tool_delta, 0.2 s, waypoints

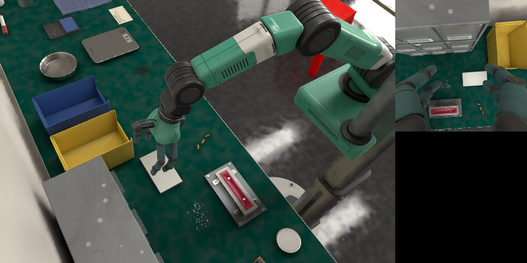R -67 778 438, -31 93 -18, -50 0 87, 90, tips 18 -53 146, 18 53 147, -18 53 147, -18 -52 147. Camera 1096, 6 83 55, 100 -7 0

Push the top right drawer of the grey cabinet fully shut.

done
